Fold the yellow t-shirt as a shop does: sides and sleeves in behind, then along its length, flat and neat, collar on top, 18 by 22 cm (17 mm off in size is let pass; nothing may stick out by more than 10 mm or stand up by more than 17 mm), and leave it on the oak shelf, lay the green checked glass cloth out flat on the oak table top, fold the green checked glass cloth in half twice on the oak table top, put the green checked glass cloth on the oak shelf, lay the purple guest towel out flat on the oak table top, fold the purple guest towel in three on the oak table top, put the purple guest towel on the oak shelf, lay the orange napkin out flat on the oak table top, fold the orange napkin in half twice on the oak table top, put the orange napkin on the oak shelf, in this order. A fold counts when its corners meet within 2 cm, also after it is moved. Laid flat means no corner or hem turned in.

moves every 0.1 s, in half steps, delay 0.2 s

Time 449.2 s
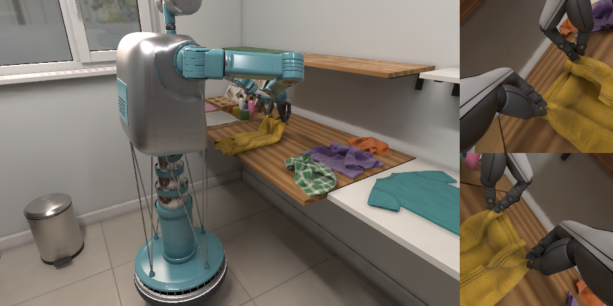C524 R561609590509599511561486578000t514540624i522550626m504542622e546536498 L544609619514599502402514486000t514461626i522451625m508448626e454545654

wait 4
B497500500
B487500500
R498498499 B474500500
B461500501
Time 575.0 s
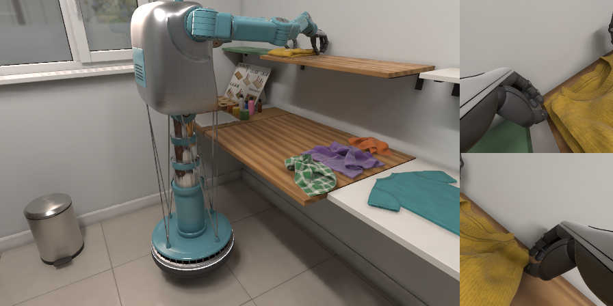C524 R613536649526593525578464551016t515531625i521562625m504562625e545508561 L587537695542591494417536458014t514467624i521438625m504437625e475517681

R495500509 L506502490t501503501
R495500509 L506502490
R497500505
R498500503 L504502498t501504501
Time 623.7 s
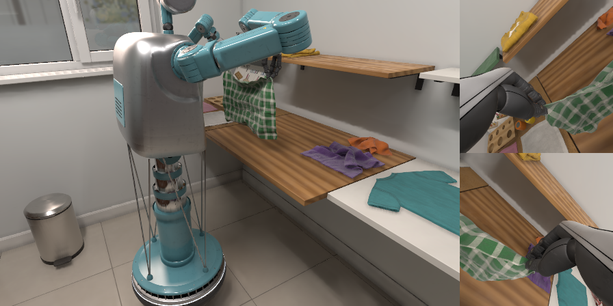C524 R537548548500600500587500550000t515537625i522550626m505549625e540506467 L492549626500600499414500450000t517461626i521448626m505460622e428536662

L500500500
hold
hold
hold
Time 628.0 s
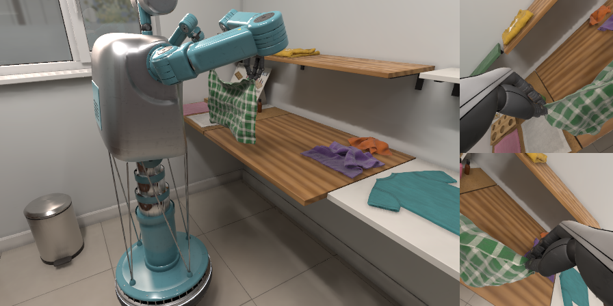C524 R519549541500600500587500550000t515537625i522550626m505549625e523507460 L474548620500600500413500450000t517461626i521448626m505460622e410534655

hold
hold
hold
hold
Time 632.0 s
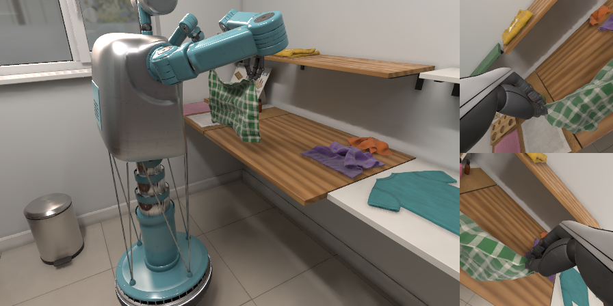C524 R519549541500600500587500550000t515537625i522550626m505549625e523507460 L474548620500600500413500450000t517461626i521448626m505460622e410534655

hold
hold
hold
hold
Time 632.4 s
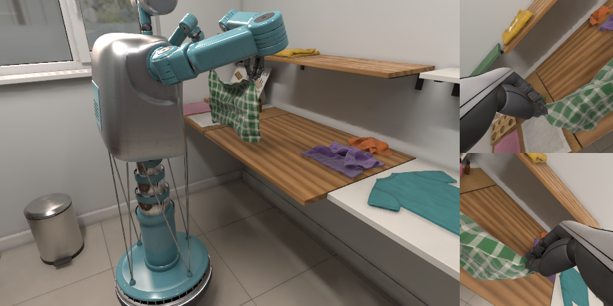C524 R519549541500600500587500550000t515537625i522550626m505549625e523507460 L474548620500600500413500450000t517461626i521448626m505460622e410534655

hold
R497500498499500502500 L497500498499500502500
R494502494498500503500 L493502496498500503500e495488501
R486506488495500509500 L485506489495500509500e492478502
R479508481492500514500 L477508484492500514500e492476502
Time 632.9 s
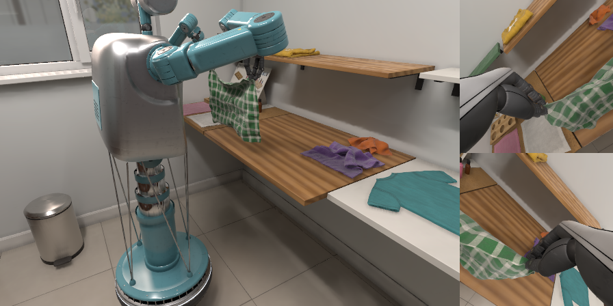C524 R519549541499600500587501550000t515537625i522550626m505549625e523507460 L474549619499600500413499450000t517461626i521448626m505460622e410534655

R472510477490500517500 L472510480490500517500e491476504
R471512474489500519500 L469512478489500519500e491478504
R469512473488500521500 L467512477489500519500e492478502
R469514473488500521500 L465512476486500520500e491476500
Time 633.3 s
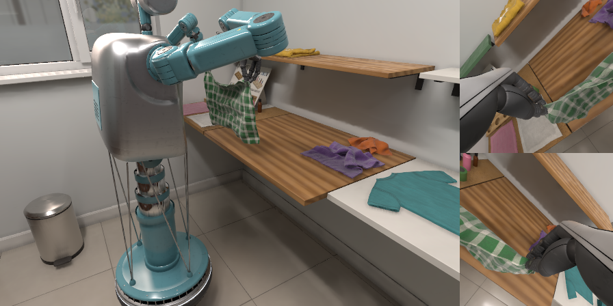C524 R513551537489599494586513550000t515537625i522550626m505549625e523507458 L468551616488599494414487450000t517461626i521448626m505460622e408530656

R468514475487500518500 L467514477486500520500e487478502
R470516476487500518500 L468516479489500519500e487480502
R475522479491500516500 L473522482491502516500e491488500
R482530483493500512500 L480530486493502512500e489502503
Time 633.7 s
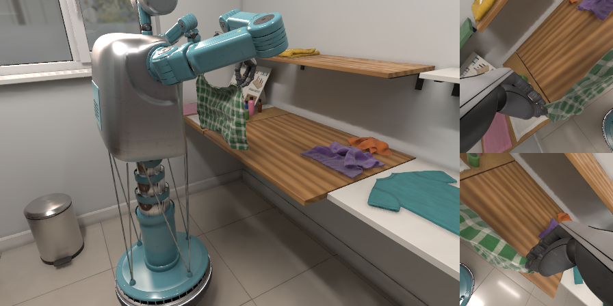C524 R506553531475596485583529548000t515537625i522550626m505549625e522508457 L461553610475596485417471452000t517461626i521448626m505460622e406525656

R487542490496500507500 L487542490
R493550496498500503500 L493550496498500503500
R497552498 L497552498
R498552499 L498554499
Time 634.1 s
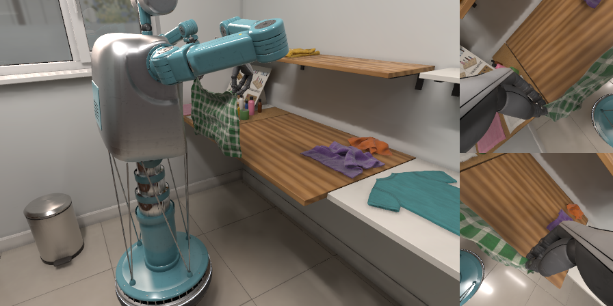C524 R502561527468593481580537546000t515537625i522550626m505549625e523511456 L456561607468593482419463454000t517461626i521448626m505460622e403525656

R498554499 L498554499
R500554500 L500552500
R505550503501500498500 L507548504502500497500
R512546507502500497500 L514546508503500495500
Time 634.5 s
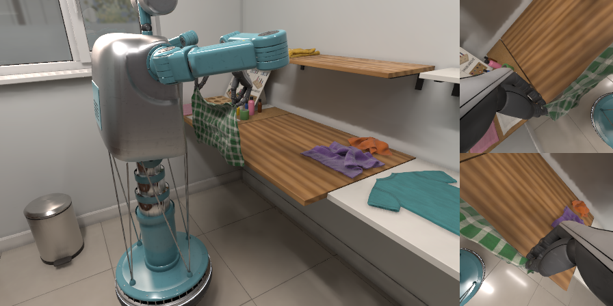C524 R502572527467593481580538546000t515537625i522550626m505549625e524517456 L456572607467592481420462454000t517461626i521448626m505460622e402530657

R523540513504500493500 L523540513503500495500
R531536518505500491500e503514502 L530536517504500493500
R535532520505500491500e502510508 L535534520505500491500
R536532521505500491500 L536532521505500491500
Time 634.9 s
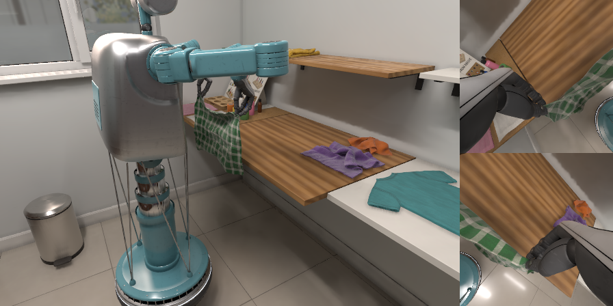C524 R505582529470594483581534547000t515537625i522550626m505549625e525523457 L460582609470594483418465454000t517461626i521448626m505460622e401535657

R536532521505500491500 L536532521506500490500
R536532521505500491500 L535532520506500490500
R537532519506500490500 L536532521503500490500
R536532521506500490500 L536532521503500490500
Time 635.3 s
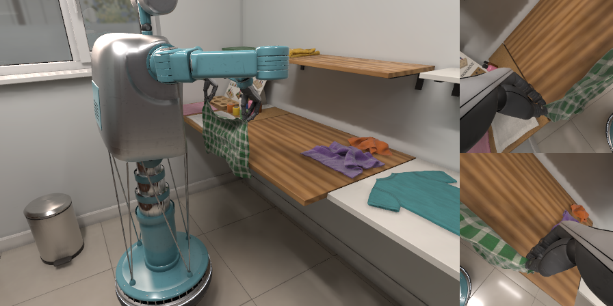C524 R514589534476596486583528548000t515537625i522550626m505549625e526526458 L468589614476596487416473452000t517461626i521448626m505460622e402539656

R536532521505500491500 L536532521505500491500
R536532521505500491500 L536532521505500491500
R536530521507500492500 L536530521505500491500
R536526521506500494500 L535528520505500491500
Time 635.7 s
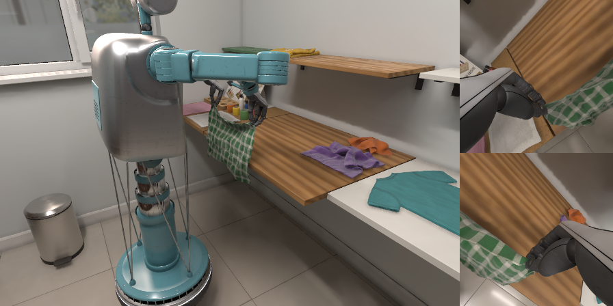C524 R522596538483598489585520549000t515537625i522550626m505549625e526530461 L476596618482598490415479452000t517461626i521448626m505460622e403543655

R536526521504500493500e503508515 L536524521504500493500
R536526521504500493500 L536524521504500493500
R536524521504500493500 L535524523504500493500
R535524520503500495500 L536524521503500495500
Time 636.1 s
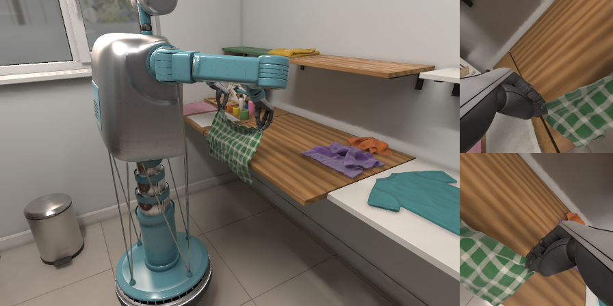C524 R530602543488599492586515550000t515537625i522550626m505549625e527533463 L484602623487599493414485451000t517461626i521448626m505460622e406546654

R536524521503500495500 L536524521503500495500
R536524521503500495500 L536526521504500493500
R536524521504500493500 L536524521504500493500
R536524521504500493500 L536524521503500495500
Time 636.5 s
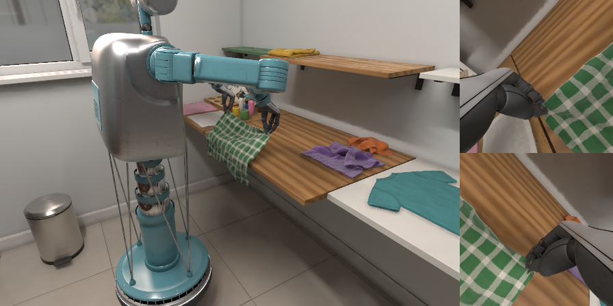C524 R538607548491599494586510550000t515537625i522550626m505549625e527536467 L492607628491599495413490451000t517461626i521448626m505460622e409549653

R536524521504500493500e500510521 L536524521503500495500
R536524521 L536524521504500493500
R536524521503500495500 L536524521504500493500
R536524521506500494500 L536526521504500493500
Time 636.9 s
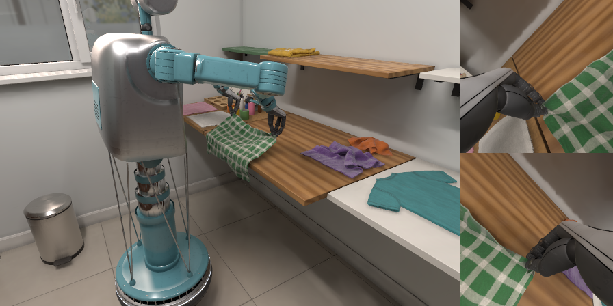C524 R546612552496600497586505550000t515537625i522550626m505549625e527539471 L500612632495600497413494451000t517461626i521448626m505460622e413552651

R536522521506500494500 L536522521504500493500
R535520520504500493500 L535520520503500495500e521506491
R533518519504500493500 L533516519504500493500e521504491
R533516519504500493500 L533514519504500493500
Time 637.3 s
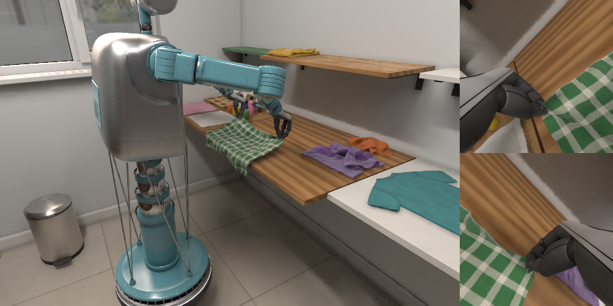C524 R554618557499600500587501550000t515537625i522550626m505549625e527542475 L508618637499600500413499451000t517461626i521448626m505460622e418555648

R533512519504500493500 L532514521504498493500
R533512519504500493500 L533514519504500493500
R533512519504500493500e498508524 L533512519502500492500
R531514518504500493500e496508523 L533512519504500493500
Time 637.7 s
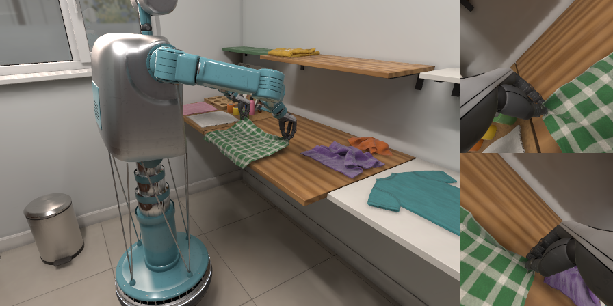C524 R561621561504600502586495550000t515537625i522550626m505549625e526546480 L515621641504600503413505450000t517461626i521448626m505460622e422556646

R533512519504500493500e495512525 L531512518504500493500
R533512519504500493500e492514526 L531512518504500493500
R531514518504500493500e492514526 L533514519504500493500
R531512518504500493500 L533512519504500493500
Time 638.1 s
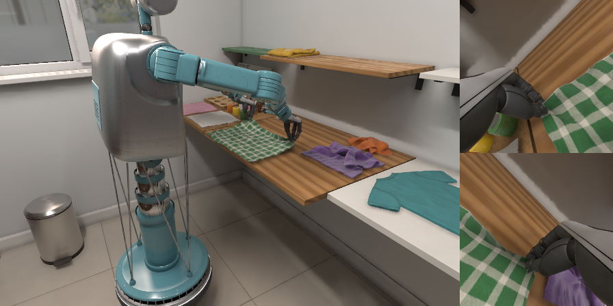C524 R568624565509600505586490550000t515537625i522550626m505549625e525548485 L522624645509600505414510451000t517460626i521447626m505460622e427558643

R530512517504500493500 L530512517504500493500
R525510517504500493500 L524510514504500493500
R517508510 L517508510
R511504504 L510504506
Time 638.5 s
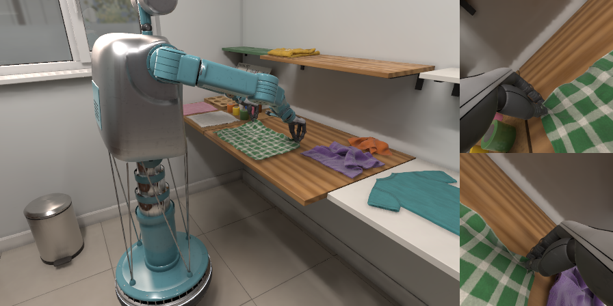C524 R575626569513599507585485550000t515537625i522550626m505549625e524551491 L529626649513599507414515451000t517460626i521447626m505460622e432560638

R505500503501500498500 L505500503501500498500
hold
hold
hold
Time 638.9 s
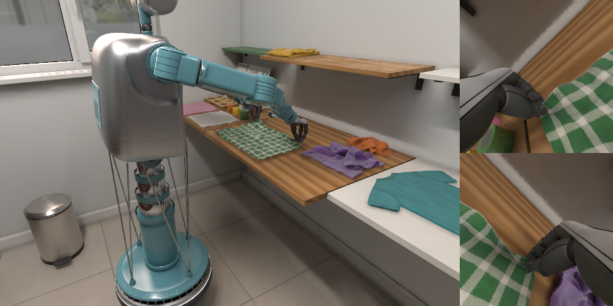C524 R577627570515599508585483549000t515537625i522550626m505549625e522552493 L531627650515598508414517451000t517460626i521447626m505460622e434561636

Ri496474486m500488493
R502502501t503528487i497483492m499496496 L500502500t502471486i498517492m500497500
R504502500501500498500t501505497i499505500m499509499 L503502502t500495496i500498498m500487502
R506502501t500488500i499517500m500521502 L505502503501500498500t497514499i499484500m499476504
R509500500501500498500t502482501i499519499m499520502 L507500504502500497500t497519500i496482500m500479502
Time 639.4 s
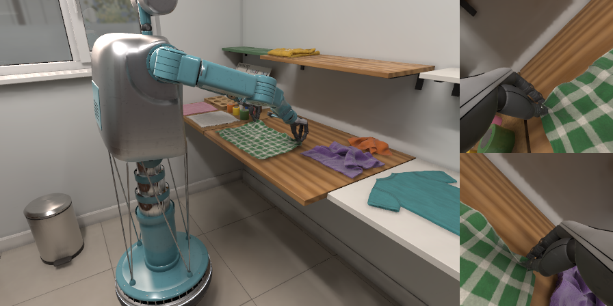C524 R577627570515598508585483549000t514540624i522551626m504547623e522552494 L531627650515598509415517451000t518459625i525447626m505458622e434561637

R510500503502500497500t501482502i499516499m500513501 L509502505t498519501i497485500m500480502
R510502503t500492501i500507500 L508502507502500497500t500508500i499495500m500490501
R511502504502500497500t500498500i500501500 L510500506502500497500t500502500m500496501
R513500505503500495500t500501500 L512502507502500497500t501499500
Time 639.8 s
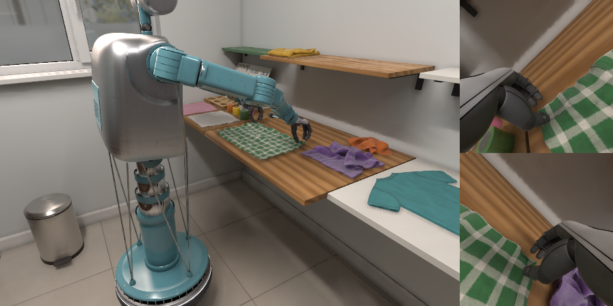C524 R579627571517598509585480549030t515524624i521570625m503569625e522553494 L533627651517598509415519451030t514476624i521430625m504432625e435561635

R514500508503500495500i500499500 L514500508503500495500i500501500
R514502508505500496500 L516500509504500493500
R516502509504500493500 L517500510504500493500
R517502510504500493500 L517502510504500493500
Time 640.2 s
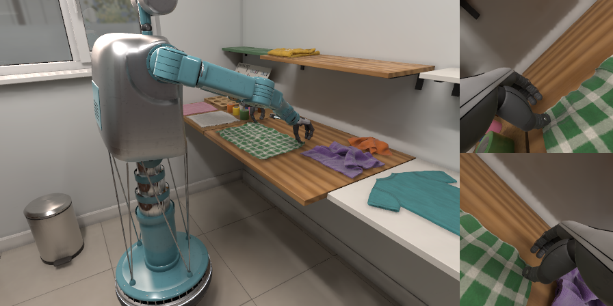C524 R582627572520597511584477549030t515524625i521570625m504570625e521554496 L536628653520597511416523452030t515476624i521430626m504430626e436562634

R517500510503500495500 L517502510504500493500
R516500509503500495500 L516502509503500495500
R514502508503500495500 L512500507502500497500
R509502505 L509498505502500497500
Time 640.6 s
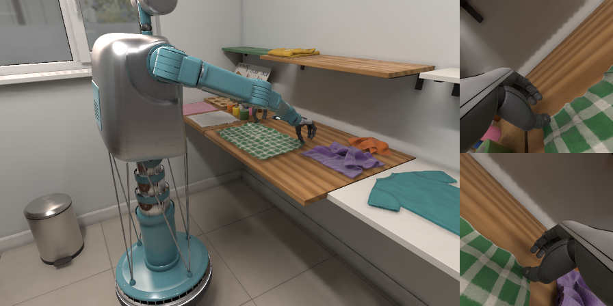C524 R586628574524596514583472548030t515524625i521569625m504570625e519556500 L540628655525596514417528452030t515476624i521431626m504430626e439563630

R505500503502500497500 L504500505
hold
hold
hold
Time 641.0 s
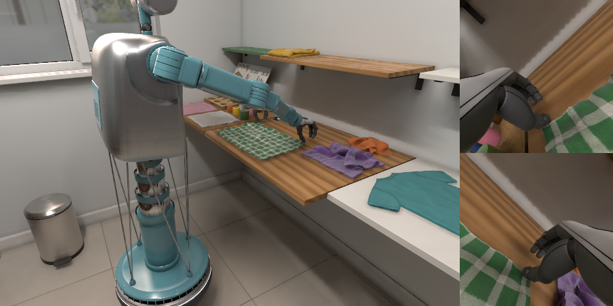C524 R588628575527595515582469548030t515524625i521569625m504570625e518558502 L541628656526595515417530453030t515476624i521431626m504430626e441563628

hold
R500498500 L500496500
R500494500 L500494500
R499486497 L498486499
R499480495 L497480498
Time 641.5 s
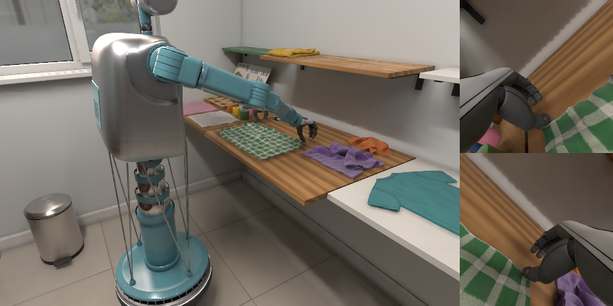C524 R588628575527595515582469548030t515524625i521569625m504570625e518558502 L541627656527595515417530453030t515476624i521431626m504430626e441563629

R495474493 L495474497
R494472490499500502500e518474476 L493472496e484484523
R492470491498500503500 L488470493499500502500
R485470489498500503500 L484470491498500503500
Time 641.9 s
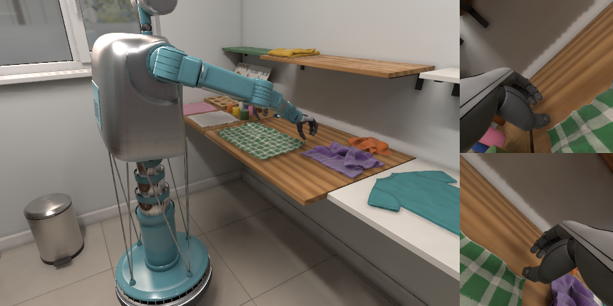C524 R587623574527595515582469548030t515524625i521569625m504570625e520556498 L541623656527595515417531453030t515476624i521431626m504430626e439562631

R480468486497500505500 L479468488497500505500
R475466483495500509500 L474466485495500509500
R470466483494500510500 L470466483494500510500
R469468482494500510500 L469468482494500510500
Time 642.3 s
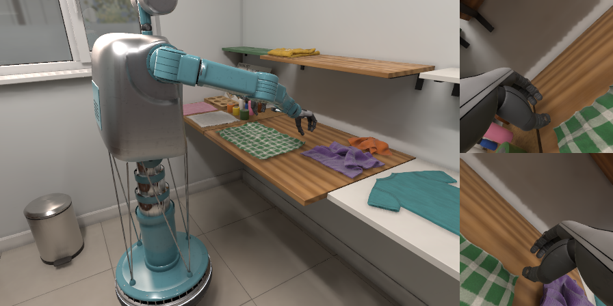C524 R584616571524596514583472548030t515524625i521569625m504570625e524550492 L537616653524596514417527452030t515476624i521431626m504430626e435558637

R469468482494500510500 L469468482494500510500
R469466482494500510500 L469468482494500510500
R469466482493500512500e508464477 L469466482494500510500
R470466483494500510500e506464481 L469466482494500510500e485472519
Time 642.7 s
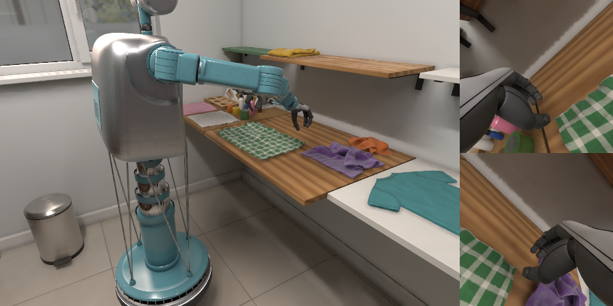C524 R577609567517598509585481549030t515524625i521569625m504570625e526543485 L530609650517598509415519451030t515476624i521431626m504430626e430554643

R474470485495500509500 L474470485494500510500
R477476487495500509500 L479476488495500509500
R484484491 L484484491497500505500
R491490495498500503500 L490490497498500503500
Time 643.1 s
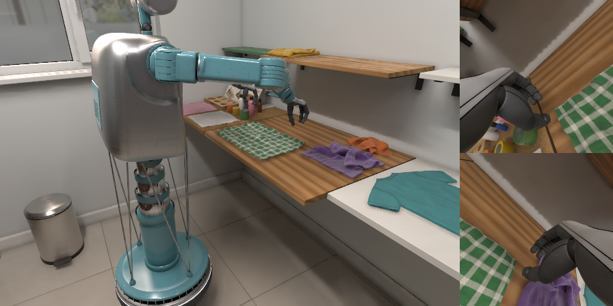C524 R570603563510599505586489549030t515524625i521569625m504570625e528537480 L523603646510599505414511450030t515476624i521431626m504430626e426549646

hold
hold
hold
hold
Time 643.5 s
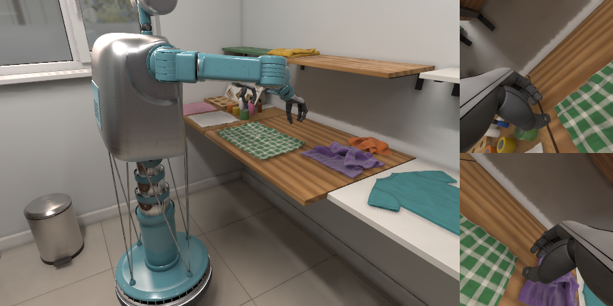C524 R569601562508600504586491550030t515524625i521569625m504570625e528535479 L521601645507600504414509450030t515476624i521431626m504430626e425548647

B501500500
B510501500
B525501500
B538502500
B542502499
B537502499
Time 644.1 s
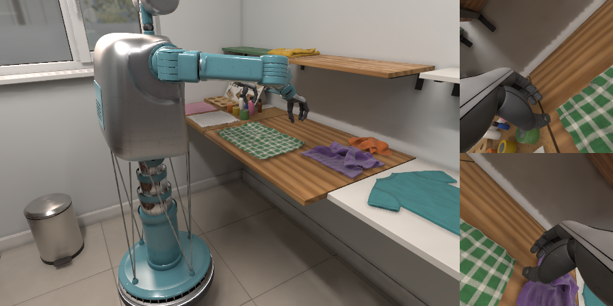C524 R572600565508600504586491550030t515524625i521569625m504570625e532535482 L525600647508600505414509450030t515476624i521431626m504430626e429548650

B523502500
hold
hold
hold
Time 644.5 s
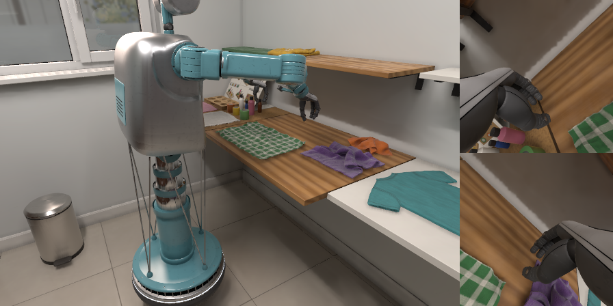C524 R586601574507600504586492550030t515524625i521569625m504570625e545535490 L539601656507600504414508450030t515476624i521431626m504430626e443548658

hold
hold
hold
hold
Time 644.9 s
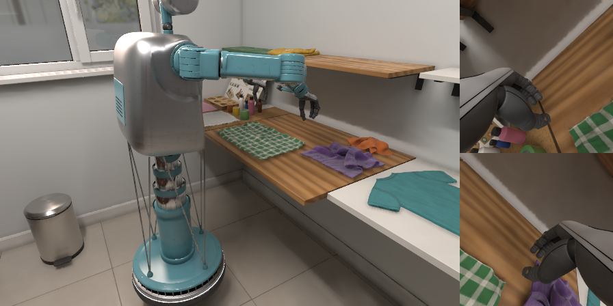C524 R585601573508600504586491550030t515524625i521569625m504570625e545535490 L538601656507600504414509450030t515476624i521431626m504430626e442548658

R500504500t500503500i500499500m500499500 L498504499t500499500i500501500m500501500
R498512499t501507499i500497500m500498500 L498512499
R497524498499498502500t500501500i500499500 L498524496499500502500
R495534497498498503500 L494534494498500503500
